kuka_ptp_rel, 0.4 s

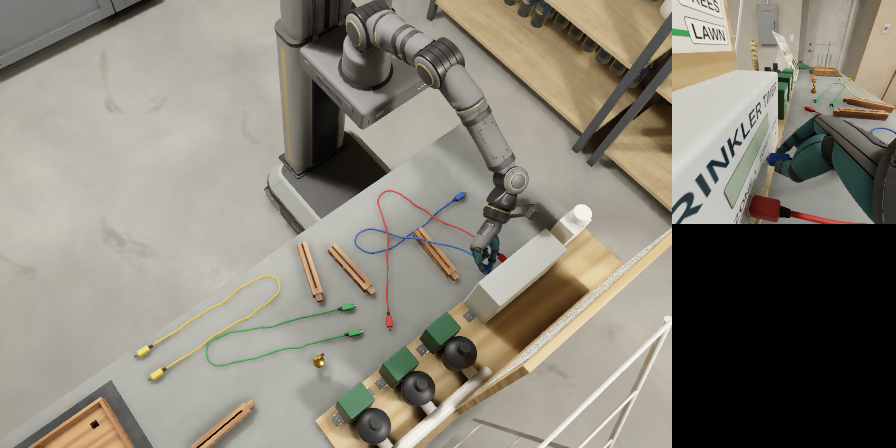R joints 7 61 12 70 95 -53 -7, 673 -128 69, 67 -15 -73, -21 -98 1, 0, tips 6 34 103, 13 52 105, 6 38 52. Torso joints 564. Base. Camera 810 -771 1350, -32 30 -90, 63 78 4

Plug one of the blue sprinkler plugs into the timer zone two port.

PTP_REL {A1 0.10, A2 0.33, A3 -0.06, A4 -0.37, A5 -0.07, A6 0.17, A7 -0.06}
